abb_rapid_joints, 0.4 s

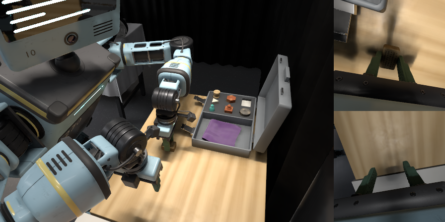R joints 144 52 -96 117 110 -84 -26, 456 -192 138, 0 19 -98, 100 1 0, 61. L joints 127 24 -95 114 91 -86 91, 432 56 25, 0 0 -100, 3 -100 0, 35. Torso joints 291. Base. Camera 661 -493 667, -30 72 -63, 94 33 -7
T_ROB_R: MoveAbsJ [143.6,51.9,-95.7,116.9,109.5,-83.5,-25.9], vmax, fine, tool0;
T_ROB_R: g_MoveTo 60.5;
T_ROB_L: MoveAbsJ [126.6,24.3,-94.7,113.6,90.5,-85.9,90.9], vmax, fine, tool0;
T_ROB_L: g_MoveTo 35.4;
Set_torso [290.9];
Set_base [0.0,0.0,0.0];

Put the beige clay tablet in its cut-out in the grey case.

T_ROB_L: MoveAbsJ [129.8,24.4,-91.2,113.4,95.3,-89.2,92.1], vmax, fine, tool0;
T_ROB_L: g_MoveTo 29.3;
Set_base [0.0,0.1,0.0];
